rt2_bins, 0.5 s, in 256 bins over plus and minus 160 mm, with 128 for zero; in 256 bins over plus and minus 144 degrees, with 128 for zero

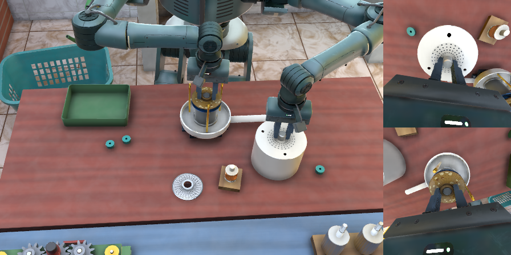R 352 35 153, 0 0 -100, 1 -100 0, 31. L 446 253 123, 0 1 -100, -1 -100 -1, 21. Base. Camera 1194 72 1053, -62 -6 -78, -11 99 1

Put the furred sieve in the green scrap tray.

0 128 128 128 128 128 128 195 128 128 127 128 128 128 169 128 128 128
